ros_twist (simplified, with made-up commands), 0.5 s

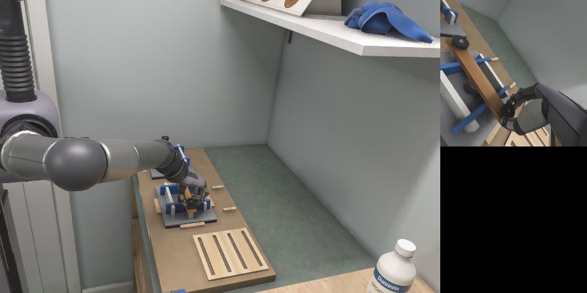R 458 -155 95, 0 0 -100, 99 14 1, 21, tips 12 22 104, 20 56 105, 5 55 105, -8 34 52. Base. Camera 236 -925 679, 31 84 -45, 95 -31 9

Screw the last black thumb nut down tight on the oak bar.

twist: {linear: {x: -0.001, y: 0.000, z: -0.002}, angular: {x: 0.01, y: 0.01, z: -2.07}}
gripper: {position: 0.006}
thumb: {thumb_x: 0.000, thumb_y: 0.000, thumb_z: 0.000}
index: {index_x: 0.000, index_y: 0.000, index_z: 0.000}
middle: {middle_x: 0.000, middle_y: 0.000, middle_z: 0.000}
ring: {ring_x: 0.000, ring_y: 0.000, ring_z: -0.005}
cmd_vel: {linear: {x: 0.000, y: 0.000}, angular: {z: 0.000}}
